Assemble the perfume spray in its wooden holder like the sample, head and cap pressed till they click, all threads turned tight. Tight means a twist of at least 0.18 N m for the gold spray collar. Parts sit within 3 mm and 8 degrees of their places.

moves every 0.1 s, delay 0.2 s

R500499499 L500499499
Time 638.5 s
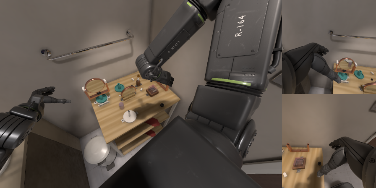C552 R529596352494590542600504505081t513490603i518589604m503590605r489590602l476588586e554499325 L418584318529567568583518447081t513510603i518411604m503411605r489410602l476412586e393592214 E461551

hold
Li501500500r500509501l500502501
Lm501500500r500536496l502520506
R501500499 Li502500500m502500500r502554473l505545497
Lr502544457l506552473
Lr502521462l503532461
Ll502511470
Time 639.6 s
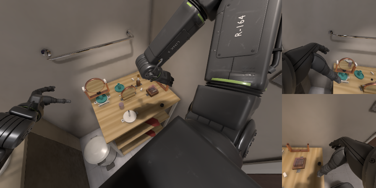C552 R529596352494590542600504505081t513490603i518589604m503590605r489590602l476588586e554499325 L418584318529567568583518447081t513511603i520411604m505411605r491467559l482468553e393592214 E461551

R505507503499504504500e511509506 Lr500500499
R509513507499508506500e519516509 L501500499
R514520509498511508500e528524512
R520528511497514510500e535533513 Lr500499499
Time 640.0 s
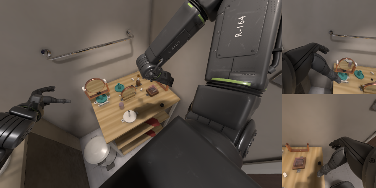C552 R530597352494590542600505504081t513490603i518589604m503590605r489590602l476588586e555500326 L418584318529567568583518447081t513511603i520411604m505411605r492467557l482468551e393592214 E461551

R526537511496517512500e542541512 L501499499
R531547508495520513500e547550510
R536557503494523513500e550560506
R541567494493526512500e551568500
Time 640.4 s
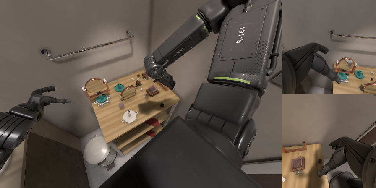C552 R536606356490591540598517486081t513490603i518589604m503590605r489590602l476588586e567511330 L418584318529567568583518447081t513511603i520411604m505411605r492466556l482468551e393592214 E461551

R545577483492527510500e550576492
R546585469490528508500e548580483
R544591453489528507500e543585473
R539593437487527505500e537586463
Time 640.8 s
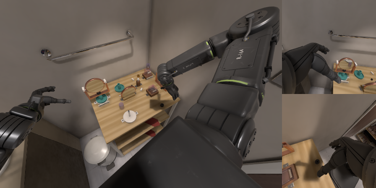C552 R549630356487592536585529456081t513490603i518589604m503590605r489590602l476588586e585534330 L418584318529567568583518447081t513511603i520411604m505411605r492466555l482468551e393592214 E461551

R532592421486525504500e529586454
R522588408485523502500e521581448
R513581399484521501500e512575444
R503572394484518501500e504567442
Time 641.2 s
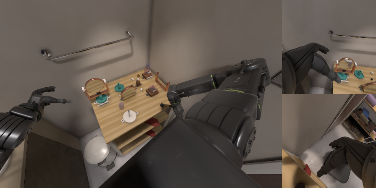C552 R563663336490596525563525427081t513490603i518589604m503590605r489590602l476588586e598564318 L418584318529567568583518447081t513511603i520411604m505411605r492466555l482468551e393592214 E461551

R494560393484516501500e498558442
R488548397485513501500e493549445
R483537406486510501500e490540450
R482527418488508501500e489532456
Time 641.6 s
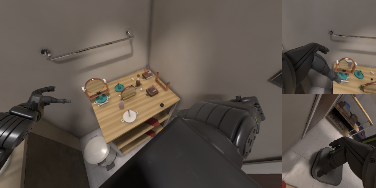C552 R566690299493599508544510411081t513490603i518589604m503590605r489590602l476588586e601589298 L418584318529567568583518447081t513511603i520411604m505411605r492466555l482468551e393592215 E461551

R483518433491506501500e489524464
R486511450493504500500
R490506469
R495503485498501500500
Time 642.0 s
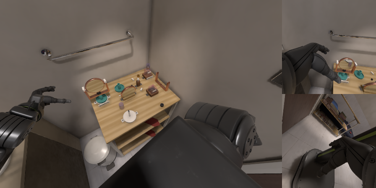C552 R560701269492599493533496406081t513490603i518589604m503590605r489590602l476588586e597602282 L418584318529567568583518447081t513511603i520411604m505411605r492466555l482468551e393592215 E461551

hold
hold
hold
L490501484497501504500t500498501i500505501m500502500
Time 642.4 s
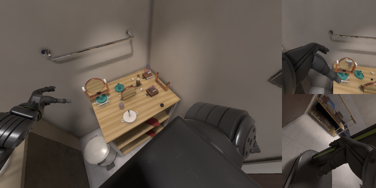C552 R557703261492599490532493405081t513490603i518589604m503590605r489590602l476588586e596604278 L418584318529567568583518447081t513511603i520411604m505411605r492466555l482468551e393592215 E461551

L479504470493502509500t500493501i500510501m500508500
L469506457490503512500t500489501i500514501m500512500
L466507451489503513500t500488501i500512500m500512500
L464507450488503514500t500488500i500511500m500512500
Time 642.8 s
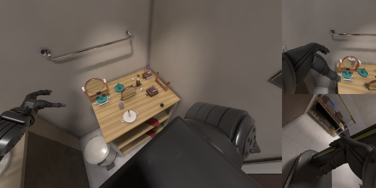C552 R557703261492599489531493405081t513490603i518589604m503590605r489590602l476588586e596604278 L413585312526572564581520445076t513506604i520419606m505416605r492466555l482468551e391590210 E461551

L464508450487503515500t500489500i500511500m500512500e493460442
L464508450487503515500t500489500i500511500m500512500
L464508450487504514500t500488500i500505500m500512500
L464508450487503514500t500490500i500506500m500505500
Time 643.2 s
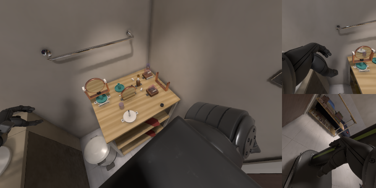C552 R557703261492599490531493405081t513490603i518589604m503590605r489590602l476588586e596604279 L401588297516583554576525439050t513493605i520432606m505429605r492466555l482468551e388579190 E461551

L464508450488503514500t500497500m500504500
L465508451488503514500i500501500m500501500
L465509451487503514500t500492498i500505499m500506499r500500499l501499499
L465509451487503514500t500498500i500501500m500501500r500501500
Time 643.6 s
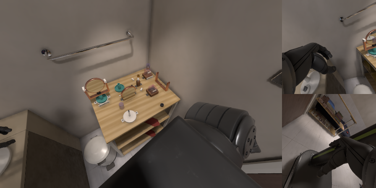C552 R557703261492599490531493405081t513490603i518589604m503590605r489590602l476588586e596604279 L388591279502592540568528432030t513482605i520440606m505439605r492466555l482468551e390563171 E461551

L464509451487503515500t500492499i500504499m500503499r500500499
L465509451488504515500t500502500i500498500m500498500r500500501
L466509452488503514500t500502500
L469508456489503512500
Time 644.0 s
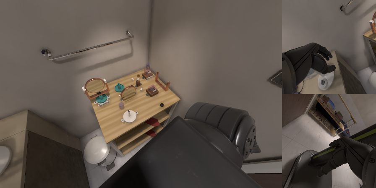C552 R557703261492599490531493405081t513490603i518589604m503590605r489590602l476588586e596604279 L373595259485596524559529425022t513477604i520443605m505443605r492466555l482467550e397546158 E461551

L474507463490502510500
L483504477493501507500
hold
hold
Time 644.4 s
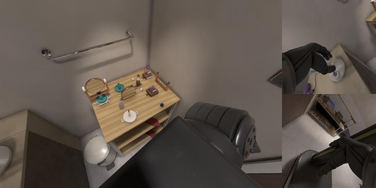C552 R557703261492599490531493405081t513490603i518589604m503590605r489590602l476588586e596604279 L361598244472595513552527419027t513480604i520441605m505441605r492466556l483467550e404534153 E461551

L501500500
hold
hold
hold
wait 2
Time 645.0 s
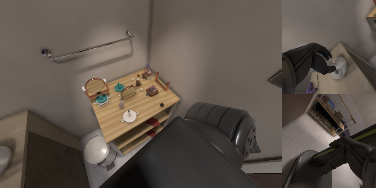C552 R557703261492599490531493405081t513490603i518589604m503590605r489590602l476588586e596604279 L360598242470595511552526419027t513480604i520441605m505441605r492466556l483467550e405533153 E461551

L501499501
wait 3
B500499498
B501497492
R501500500 B503495483
B505492473
B506488464
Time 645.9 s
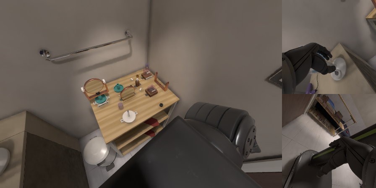C552 R558703261492599490531493405081t513490603i518589604m503590605r489590602l476588586e596604280 L360599243470595511552526419027t513480604i520441605m505441605r492466556l483467550e405533152 E461551

B507485456
B509483449
B510480442
B510478435
